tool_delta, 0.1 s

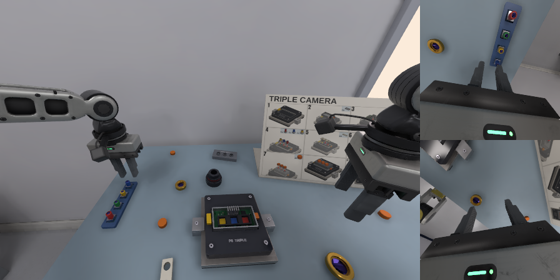R 275 242 179, 0 100 1, 45 -1 89, 64. L -247 304 313, 1 100 2, -100 1 -5, 26. Base. Camera 384, 0 52 86, 100 0 0

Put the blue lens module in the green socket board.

R500500500 L492520509499502500500
